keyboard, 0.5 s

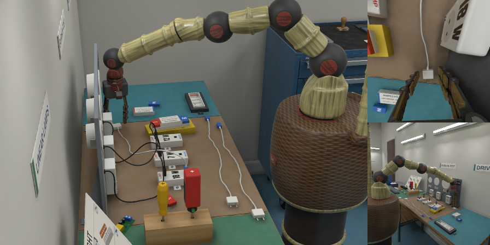R -276 938 1835, -5 99 13, -94 0 -33, 55. Base. Camera 982, 0 46 89, 100 0 0

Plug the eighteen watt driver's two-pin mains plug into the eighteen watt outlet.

> d1 f12 w3 e1 x13
